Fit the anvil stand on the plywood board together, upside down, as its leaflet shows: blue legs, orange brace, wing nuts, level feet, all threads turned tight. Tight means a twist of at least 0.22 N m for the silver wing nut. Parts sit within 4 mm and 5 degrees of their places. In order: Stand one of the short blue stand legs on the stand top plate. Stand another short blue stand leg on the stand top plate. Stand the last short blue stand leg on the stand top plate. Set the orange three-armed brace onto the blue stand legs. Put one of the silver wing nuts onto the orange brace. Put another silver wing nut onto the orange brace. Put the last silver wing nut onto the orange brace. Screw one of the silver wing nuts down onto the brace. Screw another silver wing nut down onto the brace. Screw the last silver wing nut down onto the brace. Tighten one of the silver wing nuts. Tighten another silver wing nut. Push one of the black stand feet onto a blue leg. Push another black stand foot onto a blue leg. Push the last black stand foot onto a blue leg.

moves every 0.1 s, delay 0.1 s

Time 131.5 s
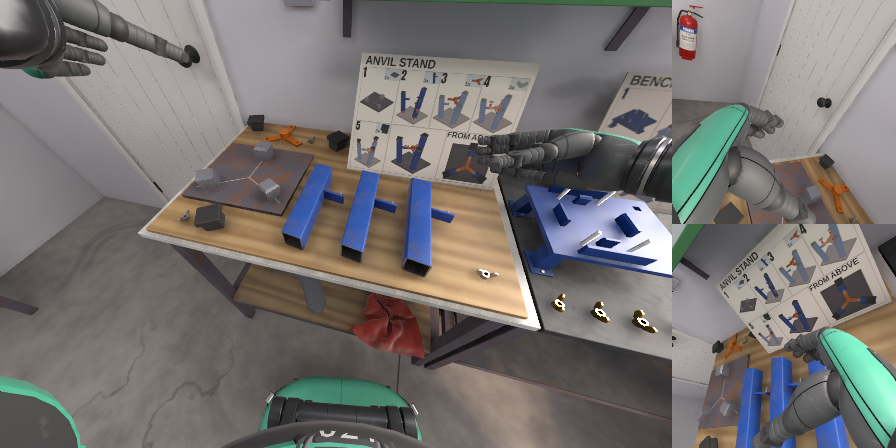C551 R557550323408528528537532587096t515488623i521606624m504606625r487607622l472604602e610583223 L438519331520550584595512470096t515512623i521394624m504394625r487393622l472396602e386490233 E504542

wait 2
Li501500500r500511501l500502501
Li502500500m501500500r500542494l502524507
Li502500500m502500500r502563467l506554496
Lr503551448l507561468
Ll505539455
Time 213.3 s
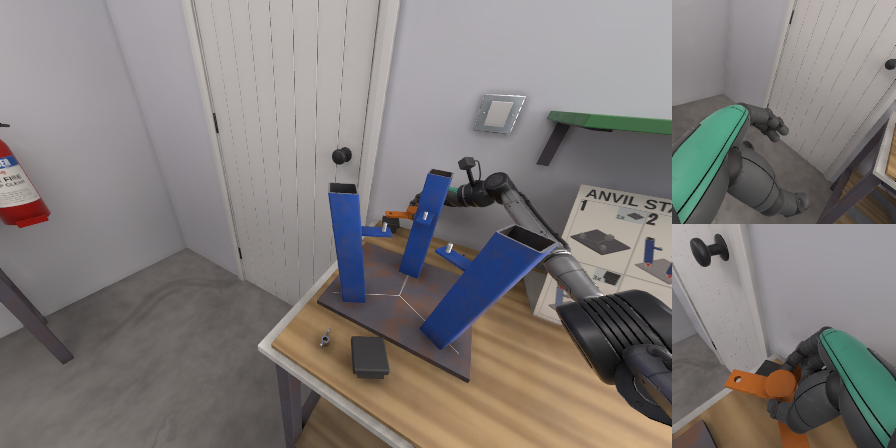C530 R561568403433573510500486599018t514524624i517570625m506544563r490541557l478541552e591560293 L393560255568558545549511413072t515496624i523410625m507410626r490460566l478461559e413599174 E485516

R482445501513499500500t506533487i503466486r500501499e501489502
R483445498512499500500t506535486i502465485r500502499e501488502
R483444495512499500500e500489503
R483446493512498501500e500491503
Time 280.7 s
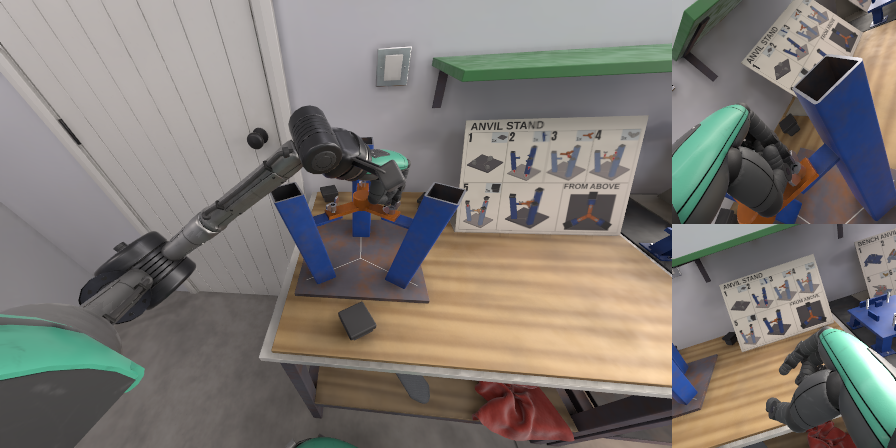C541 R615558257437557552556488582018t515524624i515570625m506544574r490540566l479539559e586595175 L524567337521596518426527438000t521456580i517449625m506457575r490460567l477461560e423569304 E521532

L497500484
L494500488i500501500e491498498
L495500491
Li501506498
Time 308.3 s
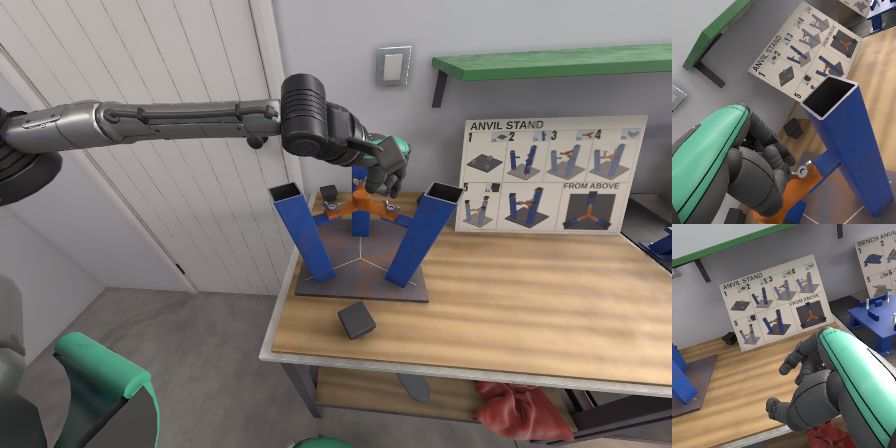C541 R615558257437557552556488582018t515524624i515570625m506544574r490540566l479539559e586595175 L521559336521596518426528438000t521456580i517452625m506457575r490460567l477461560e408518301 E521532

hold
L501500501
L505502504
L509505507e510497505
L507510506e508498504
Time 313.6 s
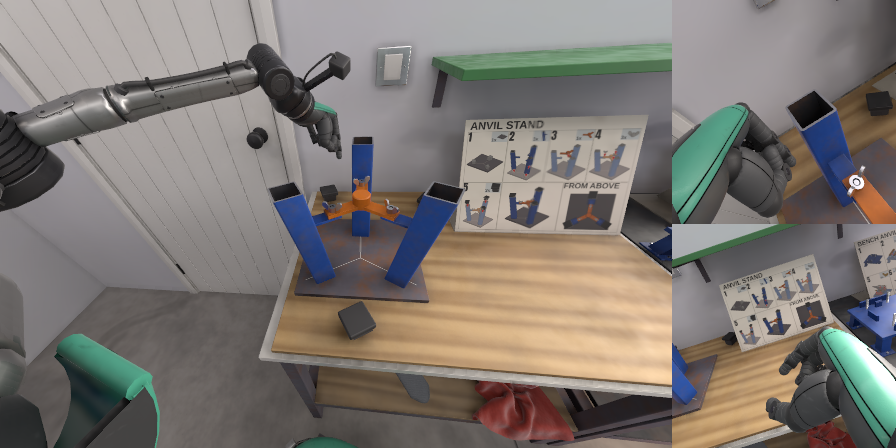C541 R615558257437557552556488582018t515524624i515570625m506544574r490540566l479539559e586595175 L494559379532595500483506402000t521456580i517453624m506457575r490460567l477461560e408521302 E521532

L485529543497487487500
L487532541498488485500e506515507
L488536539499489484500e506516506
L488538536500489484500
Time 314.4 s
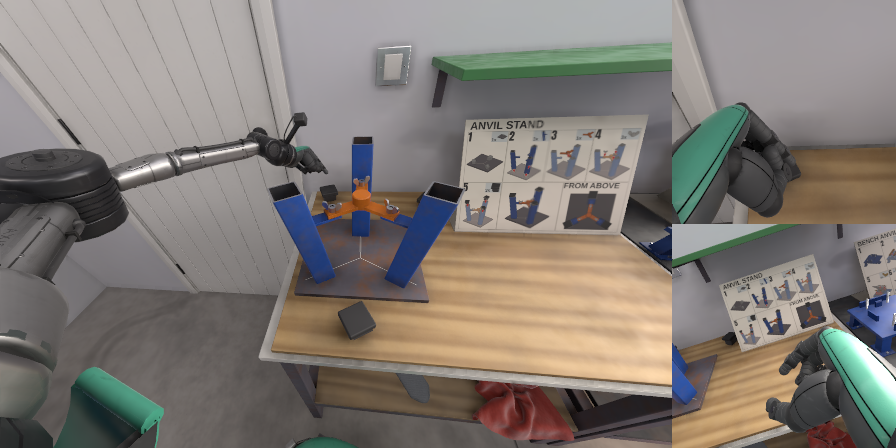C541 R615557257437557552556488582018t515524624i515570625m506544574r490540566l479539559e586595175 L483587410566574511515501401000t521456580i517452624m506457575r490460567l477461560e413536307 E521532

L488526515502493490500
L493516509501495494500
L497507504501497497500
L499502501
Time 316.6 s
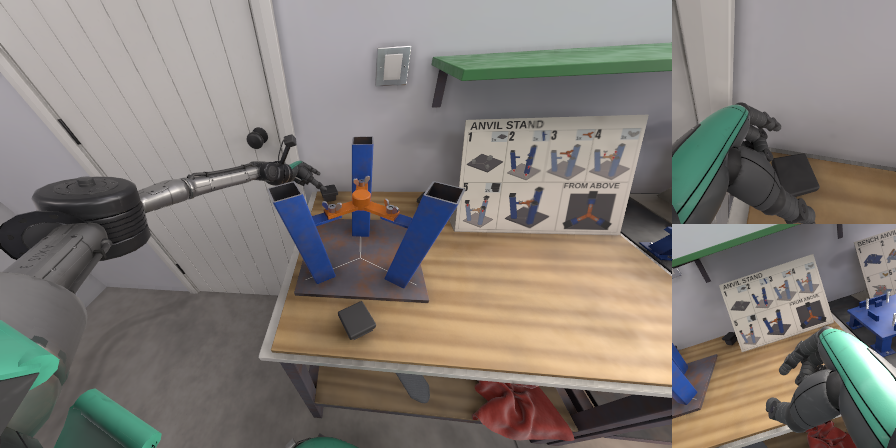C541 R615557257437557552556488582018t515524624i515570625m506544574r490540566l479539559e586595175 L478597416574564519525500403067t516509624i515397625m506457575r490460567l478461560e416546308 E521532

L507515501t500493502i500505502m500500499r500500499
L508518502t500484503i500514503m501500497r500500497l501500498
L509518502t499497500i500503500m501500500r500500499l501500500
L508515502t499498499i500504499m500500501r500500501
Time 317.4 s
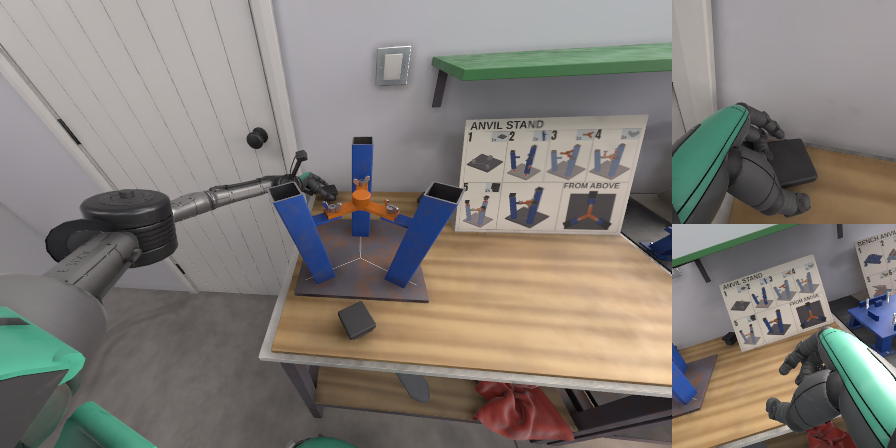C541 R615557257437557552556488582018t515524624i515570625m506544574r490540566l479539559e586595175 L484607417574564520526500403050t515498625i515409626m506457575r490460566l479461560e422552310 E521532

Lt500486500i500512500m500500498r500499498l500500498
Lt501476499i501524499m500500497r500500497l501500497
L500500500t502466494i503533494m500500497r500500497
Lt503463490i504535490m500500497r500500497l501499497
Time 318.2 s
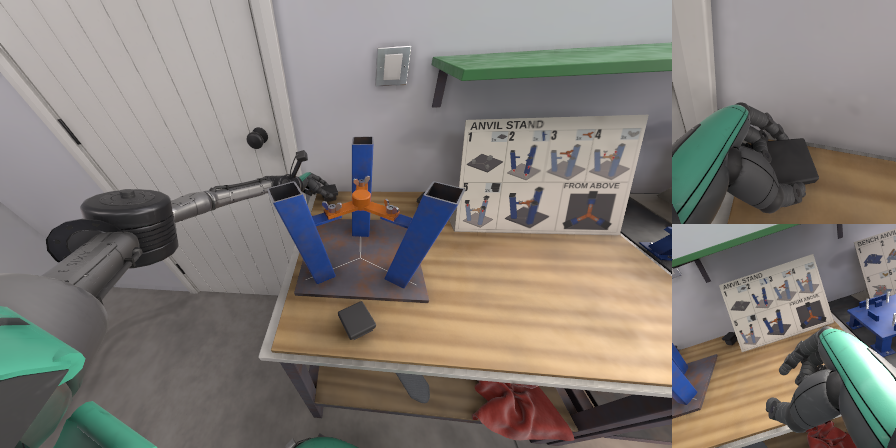C541 R615557257437557552556488582018t515524624i515570625m506544574r490540566l479539559e586595175 L484607417574564520526500403031t514485624i521421626m506456569r490460561l479460555e422552310 E521532

L500478500t507467491i496533490m500500497r500499497l500499498e495483501
L500468500t509470492i495531491m501500497l500499498e493478501
L499461500t509473494i499527493m501500497e492477501
L499462499t505477495i501522495m500499498r500499498l500499499e492480500
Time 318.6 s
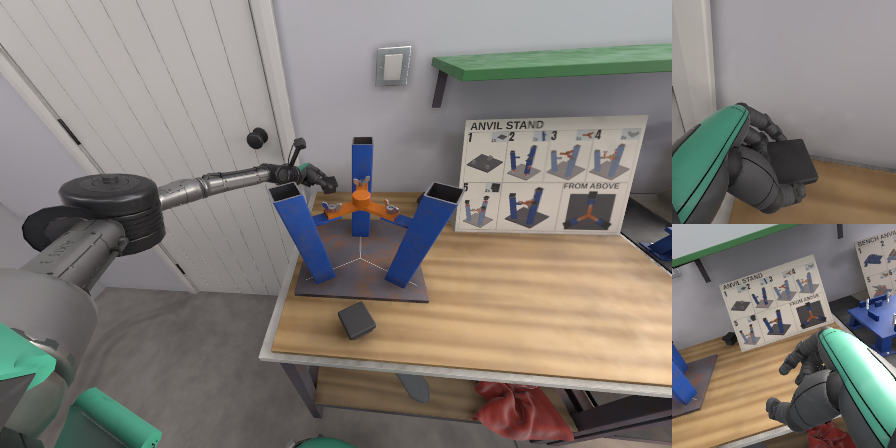C541 R615558257437557552556488582018t515524624i515570625m506544574r490540566l479539559e586595175 L484595417574564520526500403032t518486625i514421625m507456565r490459557l478459552e419544310 E521532

L500468499t501481497i503517497m500499498l500499499e493484498
L500478499t498484498i502514498r499499499
L501488500i502516498r499498499
Lt498479497i502520497
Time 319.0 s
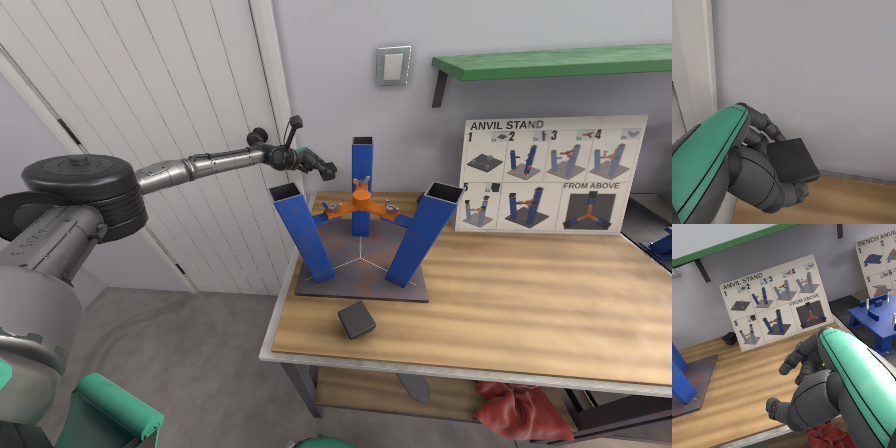C541 R615558257437557552556488582018t515524624i515570625m506544574r490540566l479539559e586595175 L484585417574564520526500403033t517486625i514420625m507455563r490458556l478458551e417539309 E521532

L500499500t500474494i503525495
Lt501471493i503527494
hold
Li504528494 B499497504
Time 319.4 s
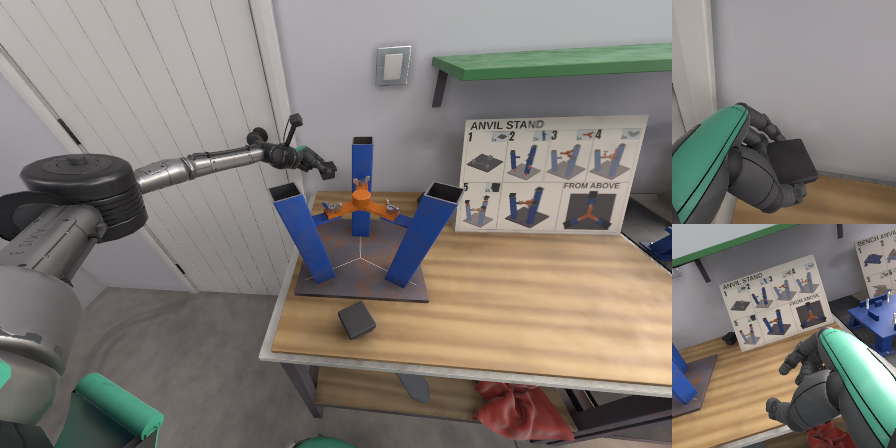C541 R615557257437557552556488582018t515524624i515570625m506544574r490540566l479539559e586595175 L484585417574564520526500403032t516485624i514420625m507455563r490457556l478458551e417539309 E521532

Lt501473494i504527494 B496491513
B494484522
Lt501475495i503526495 B491478530
B489472538
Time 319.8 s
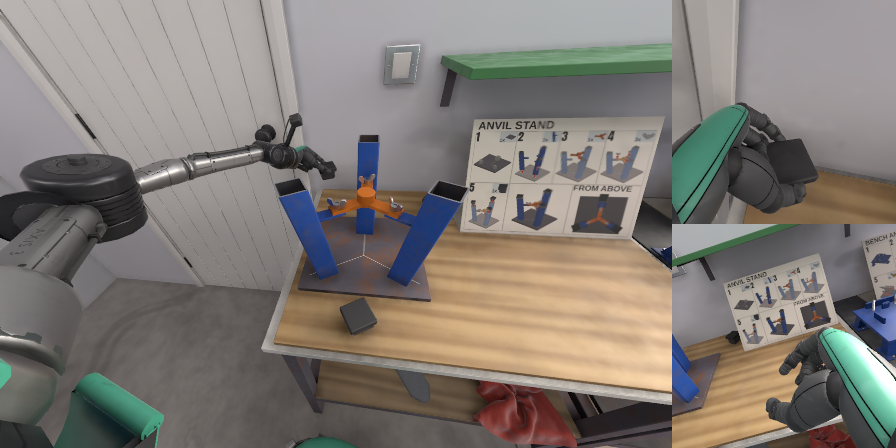C541 R615557257437558552556488582018t515524624i515570625m506544574r490540566l479539559e587595175 L484585417574564520526500403032t516485624i514420625m507455563r490457556l478458551e418539309 E521532

Lt501476495i503524495 B487466546
B486461553
B485457559
B484454563
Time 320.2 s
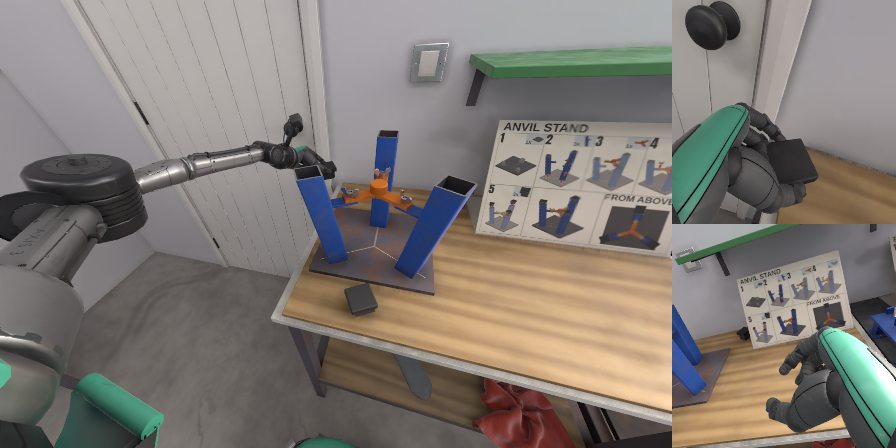C541 R615557257437558552556488582018t515524624i515570625m506544574r490540566l479539559e587595175 L484585417574564520526500403032t516485624i514420625m507455563r490457556l478458551e418539309 E521532

B483451567
B482449569
B482449570
B482449569
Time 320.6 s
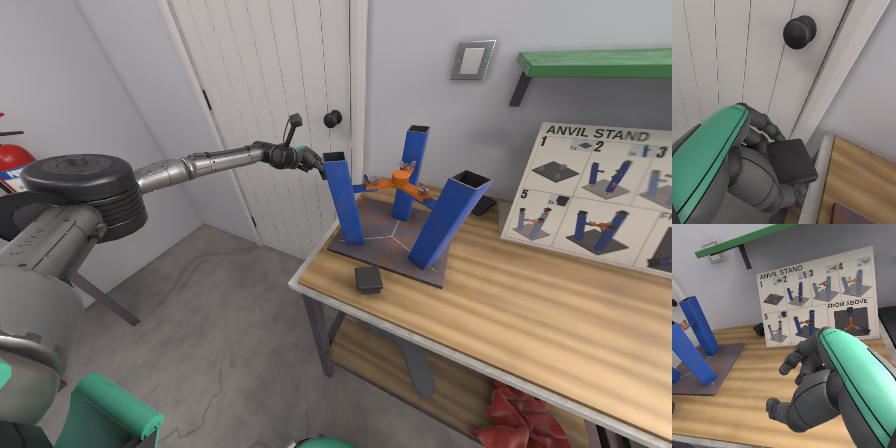C541 R615557257437557552556488582018t515524624i515570625m506544574r490540566l479539559e586595176 L484585417574564520526500403032t516485624i514420625m507455563r490457556l478458551e418539310 E521532

B483450568
Lt500476495 B483452566
B484455562
B485459556
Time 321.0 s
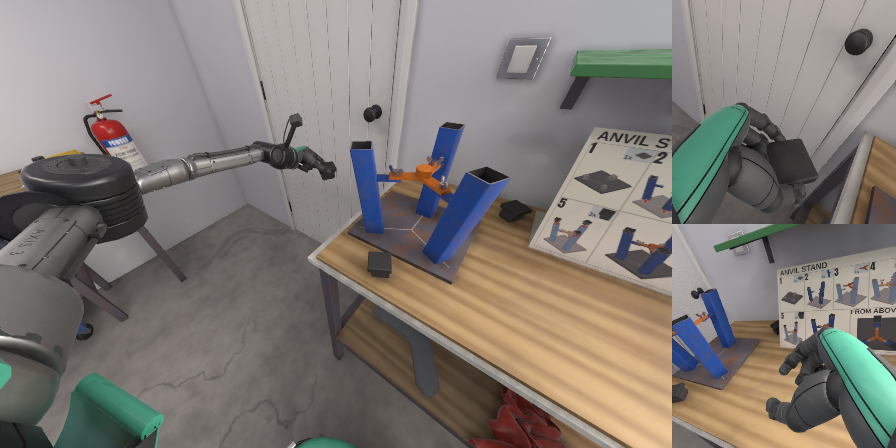C541 R615558257437557552556488582018t515524624i515570625m506544574r490540566l479539559e584595175 L484585417574564520526500403032t515485624i514420625m507455563r490457556l478458551e418539313 E521532

B487464550
B488469543
B490474535
B492480527
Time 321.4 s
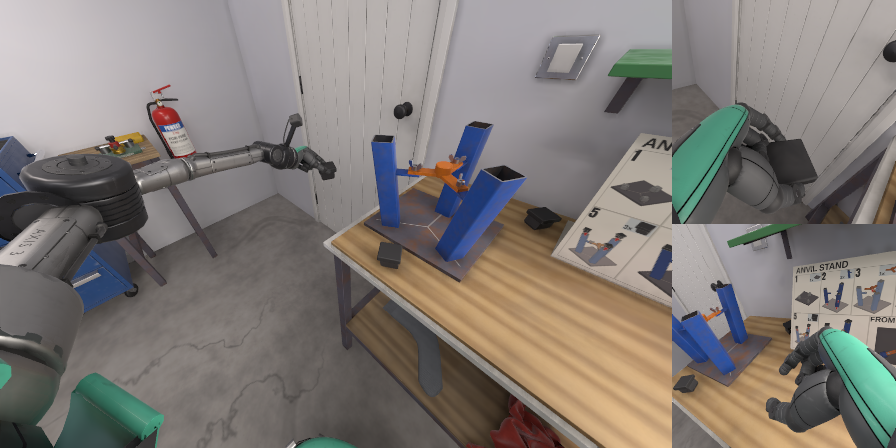C541 R615558257436557552556488582018t515524624i515570625m506544574r490540566l479539559e586595176 L484585417574564520526500403032t514485624i514420625m507455563r490457556l478458551e417539310 E521532

B495487518
B497494509
hold
hold
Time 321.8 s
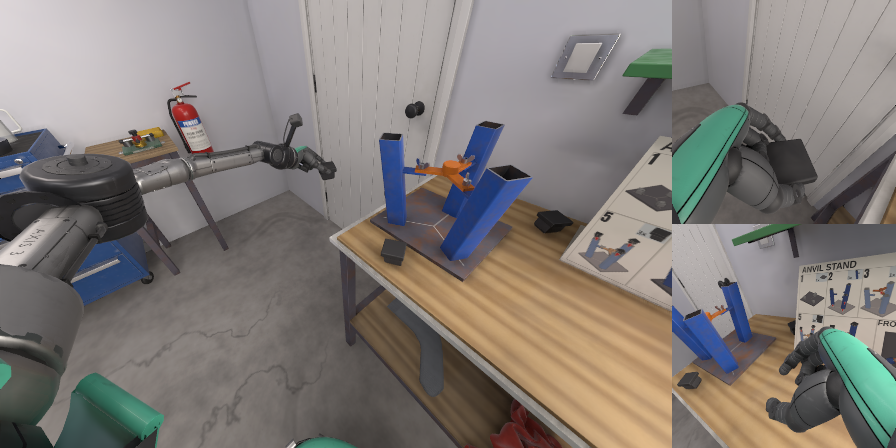C541 R615558257437557552556488582018t515524624i515570625m506544574r490540566l479539559e586595175 L484585417574564520526500403032t514485624i514420625m507455563r490457556l478458551e417539309 E521532

hold
hold
L505493500502501500500
L510487501505502499500
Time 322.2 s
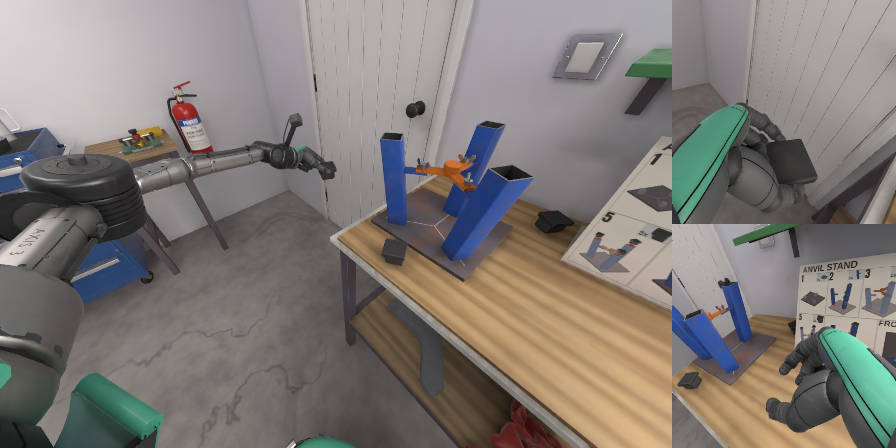C541 R615558257437557552556488582018t515524624i515570625m506544574r490540566l479539559e586595175 L484584417574564520525501403032t514485624i514420625m507455563r490457556l478458551e418539309 E521532

L518477501509504498500
L525468500512506498500
L530460499515507498500
L533458497517507498500e508487503
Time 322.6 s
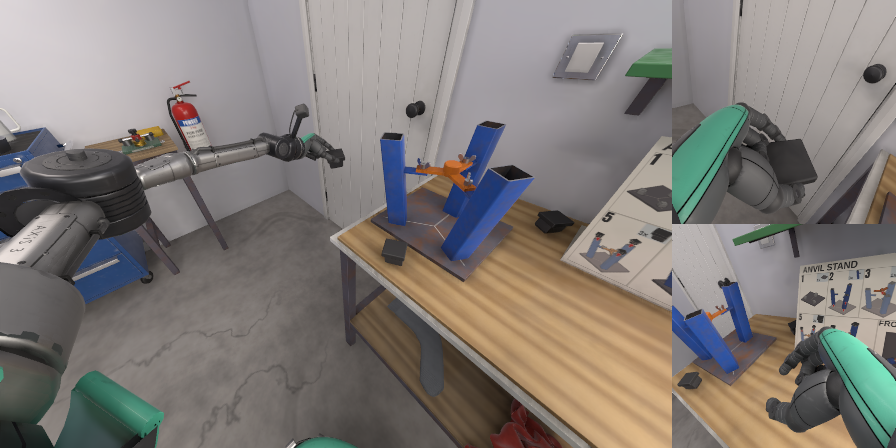C541 R615557257437557552556488582018t515524624i515570625m506544574r490540566l479539559e586595175 L495571418578558524517517403032t514485624i514420625m507455563r490457556l478458551e419537310 E521532

L534457494516507499500
L535458490515507499500
L536459487515507500500
L536463484514507501500
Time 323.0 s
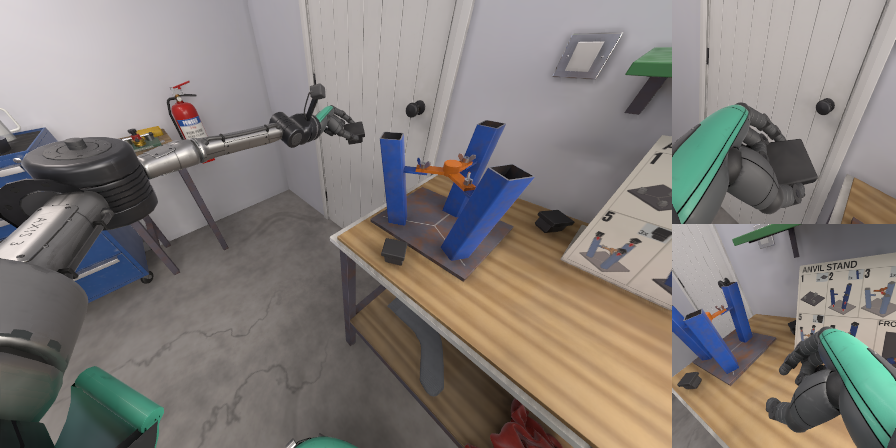C541 R615557256437557552556488582018t515524624i515570625m506544574r490540566l479539559e586595175 L510553414581552528507539408032t514485624i514420625m507455563r490457556l478458551e422536311 E521532

L538464480512506502500
L540469476510506502500
L541473473508505503500e512503503
L542477471506504503500e515501504
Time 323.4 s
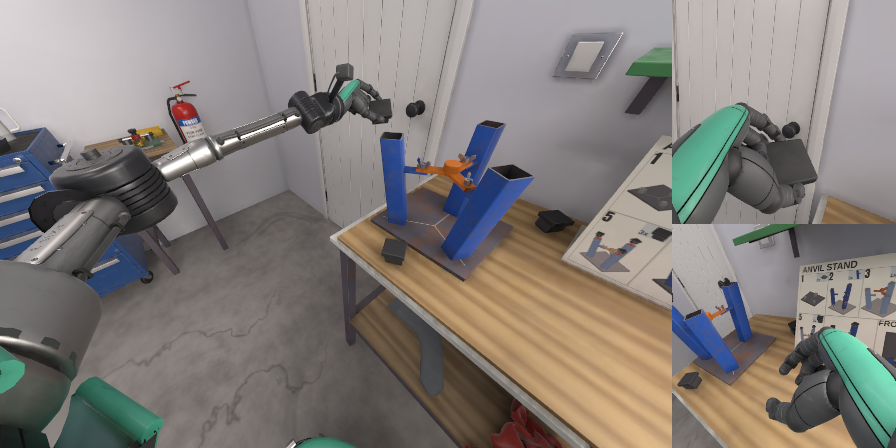C541 R615557257437557552556488582018t515524624i515570625m506544574r490540566l479539559e586595175 L528539405581551529497553415032t514485624i514420625m507455563r490457556l478458551e427538313 E521532

L543481468503502503500e517502504
L543486466501500503500e519502504
L542488463498499502500
L540491461496498502500
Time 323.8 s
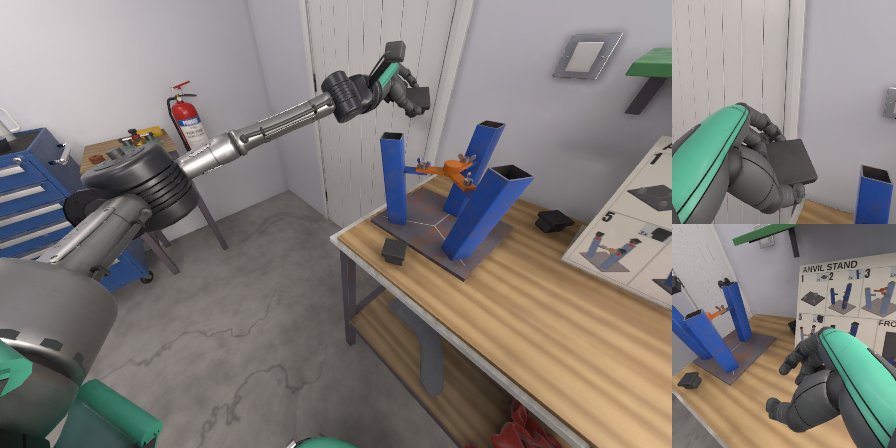C541 R615557257437557552556488582018t515524624i515570625m506544574r490540566l479539559e586595175 L546533390579554529494554416032t514485624i514420625m507455563r490457556l478458551e435539314 E521532

L537494458493496501500
L534496455491495500500e524497502
L530498452489494499500e523495501
L526500450487494498500e523495500
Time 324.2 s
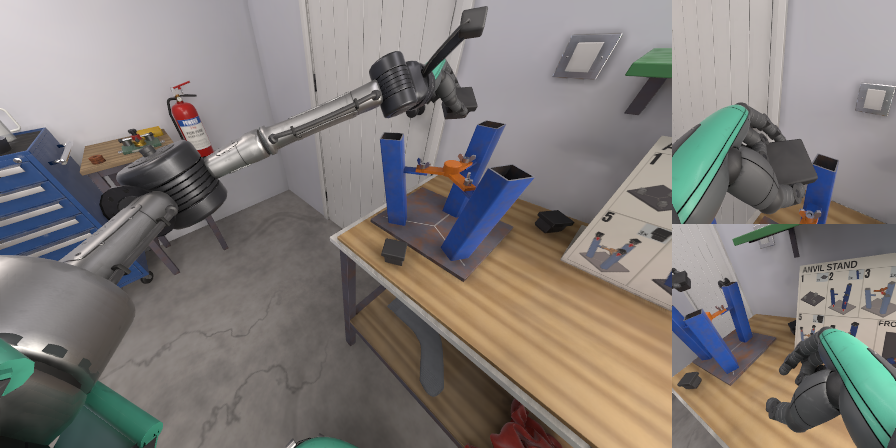C541 R615557257437557552556488582018t515524624i515570625m506544574r490540566l479539559e586595175 L561531371577557528501543410032t514485624i514420625m507455563r490457556l478458551e445538315 E521532

L521502449485493498500
L517503448483493499500
L512506447482494500500
L508508448482495500500e520496498
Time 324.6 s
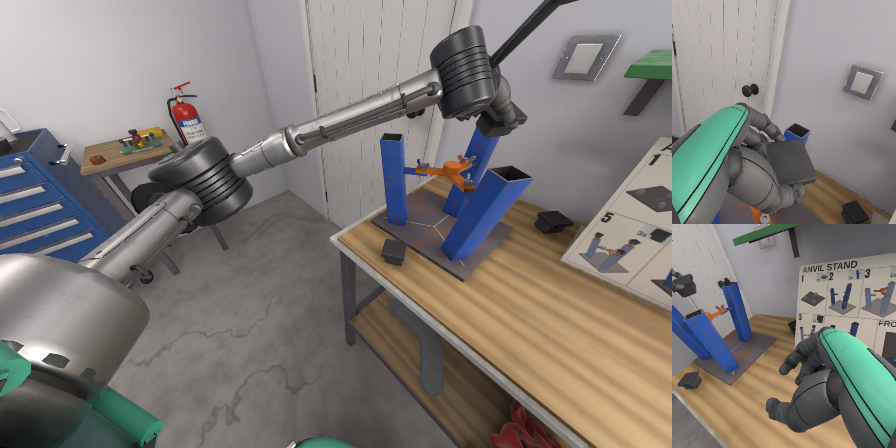C541 R615558257437557552556488582018t515524624i515570625m506544574r490540566l479539559e586595175 L569533349576561522512520403032t514485624i514420625m507455563r490457556l478458551e455538315 E521532

L504510457484496500500e515497498
L502510468487497501500
L500509481492498501500
L500508492496499501500
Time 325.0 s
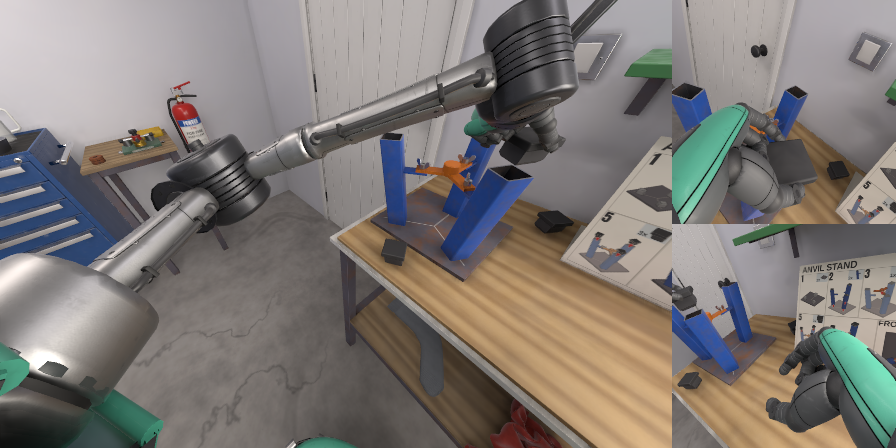C541 R615558257437557552556488582018t515524624i515570625m506544574r490540566l479539559e586595175 L571537335576564514517502401032t514485624i514420625m507455563r490457556l478458551e459538315 E521532

L500504498498500500500
hold
hold
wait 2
L499500500
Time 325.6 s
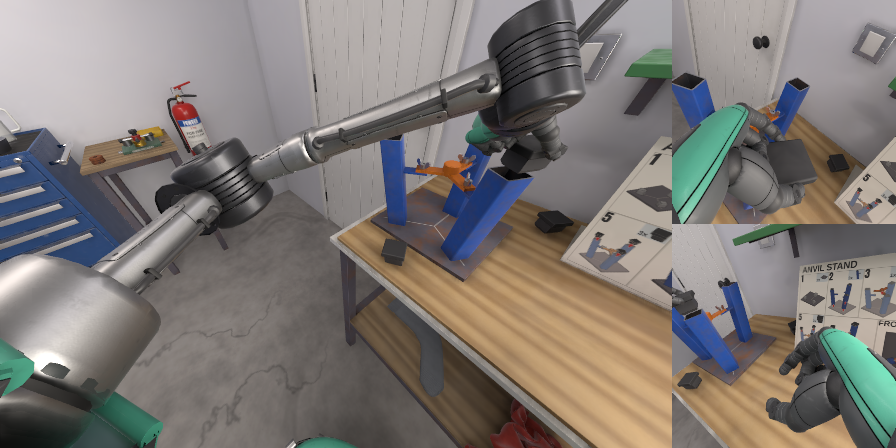C541 R615558257437557552556488582018t515524624i515570625m506544574r490540566l479539559e586595175 L571538334576564513517500401032t514485624i514420625m507455563r490457556l478458551e460539314 E521532

L498500501
hold
hold
L500499499
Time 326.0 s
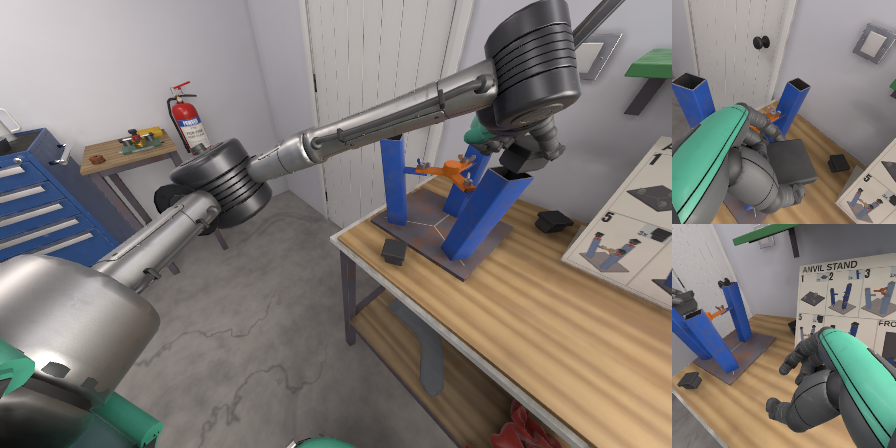C541 R615558257437557552556488582018t515524624i515570625m506544574r490540566l479539559e586595175 L570538334576564513517500401032t514485624i514420625m507455563r490457556l478458551e460539314 E521532

hold
L500500501
L499503503500500501500
L498505504
L499507503
L499509503500499500500
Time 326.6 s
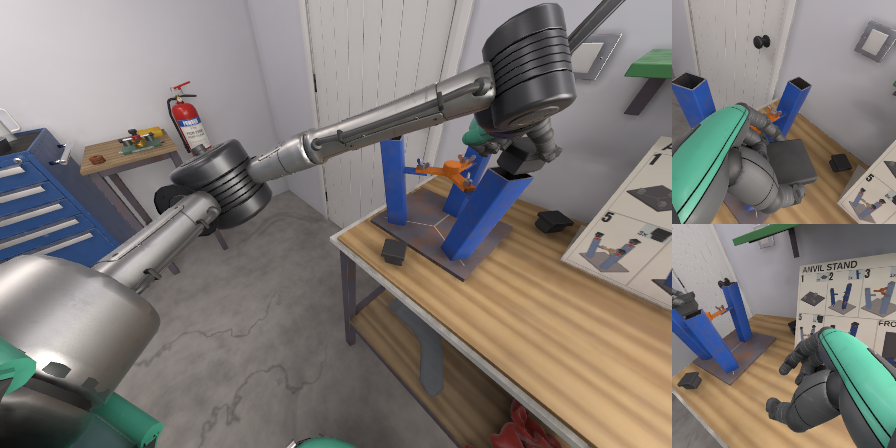C541 R615558257437557552556488582018t515524624i515570625m506544574r490540566l479539559e586595175 L570540335575565513517500401032t514485624i514420625m507455563r490457556l478458551e459539315 E521532

L499510502
L499512502
L500515502
L500515502e496505500
